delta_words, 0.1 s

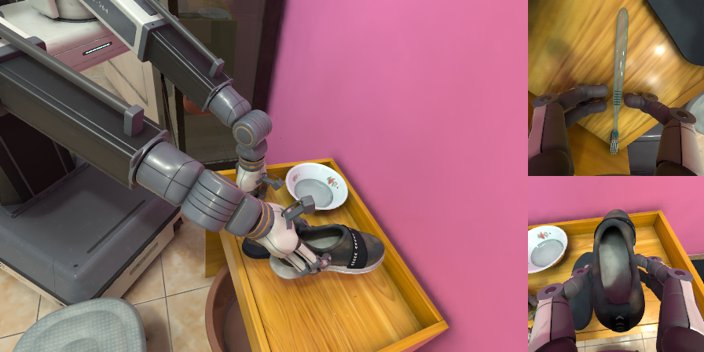R 156 482 319, 75 64 19, 24 0 -97, 50, tips 0 -35 145, 12 31 146, -12 32 146. L 50 639 527, 9 100 -5, -52 0 -86, 19, tips 0 18 127, 12 -17 129, -12 -19 128. Camera 1137, 9 70 71, 99 -13 0

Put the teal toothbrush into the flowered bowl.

R up 1 tipaway 0 close 15t500522494i500484496m500483496 L down 1 tipaway 0 close 6t500497500i500503500m500503501
